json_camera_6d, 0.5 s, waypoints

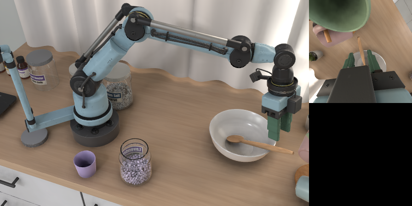R 331 73 844, 15 85 51, -76 43 -48, 40. Camera 769, 0 -75 -66
{"arm": {"position": [0.331, 0.073, 0.844], "rotation": [0.627, 0.314, -0.713, -0.764, 0.427, -0.484], "gripper": 0.040}}

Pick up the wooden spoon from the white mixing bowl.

{"arm": {"position": [0.342, 0.133, 0.879], "rotation": [0.626, 0.315, -0.713, -0.765, 0.427, -0.483], "gripper": 0.040}}
